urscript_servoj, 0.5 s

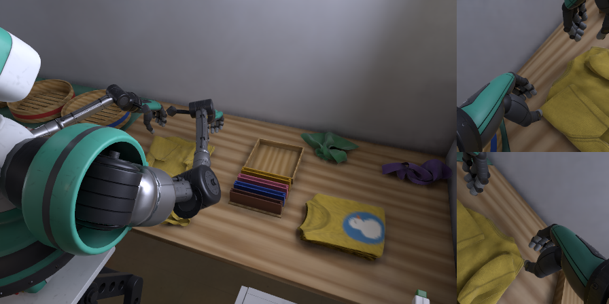R joints 43 10 -33 62 20 -55 11, 648 -96 912, 7 0 -100, 97 24 7, 29, tips 15 25 124, 21 69 125, 4 70 125, -13 70 121, -28 72 109. L joints 43 16 -40 67 27 -54 13, 634 103 913, 6 -1 -100, -96 29 -7, 34, tips 15 -22 124, 21 -71 126, 4 -71 125, -12 -72 122, -27 -74 110. Torso joints 373. Base. Camera -257 -536 1680, 71 29 -65, 35 -94 -3
servoj([0.7574, 0.1663, -0.5773, 1.0739, 0.3458, -0.9592, 0.1943]) # right
rq_move(177) # right
set_thumb([0.015, 0.025, 0.124]) # right
set_index([0.021, 0.069, 0.125]) # right
set_middle([0.004, 0.070, 0.125]) # right
set_ring([-0.013, 0.070, 0.121]) # right
set_little([-0.028, 0.072, 0.109]) # right
servoj([0.7568, 0.2808, -0.6910, 1.1675, 0.4752, -0.9491, 0.2219]) # left
rq_move(164) # left
set_thumb([0.015, -0.022, 0.124]) # left
set_index([0.021, -0.071, 0.126]) # left
set_middle([0.004, -0.071, 0.125]) # left
set_ring([-0.012, -0.072, 0.122]) # left
set_little([-0.027, -0.074, 0.110]) # left
set_torso([0.373])
set_base([0.000, 0.000, 0.0000])

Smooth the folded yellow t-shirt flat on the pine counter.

servoj([0.7598, 0.1292, -0.5840, 0.9304, 0.3456, -0.8458, 0.1673]) # right
rq_move(176) # right
set_little([-0.027, 0.072, 0.109]) # right
servoj([0.7470, 0.2391, -0.7014, 1.0380, 0.4725, -0.8414, 0.1881]) # left
rq_move(165) # left
set_middle([0.004, -0.072, 0.125]) # left
set_base([0.000, 0.000, 0.0004])
